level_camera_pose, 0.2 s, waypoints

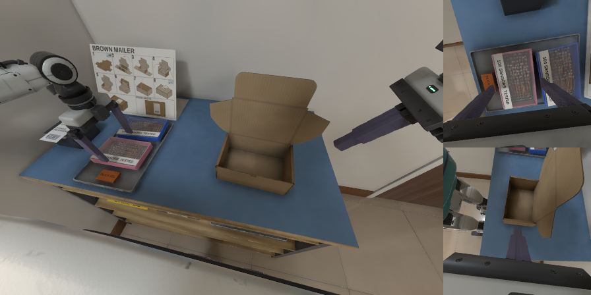R 289 266 234, -41 90 14, 28 -2 96, 0. L -380 402 356, 0 100 0, 20 0 98, 128. Base. Head 12 50. Camera 479, 0 77 64, 100 0 0
R572566308459590514528498596000 L405600339500600500520500598128 B500500500 E500500

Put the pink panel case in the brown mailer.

R572567308459590514528498596000 L405601339500600500520500598128
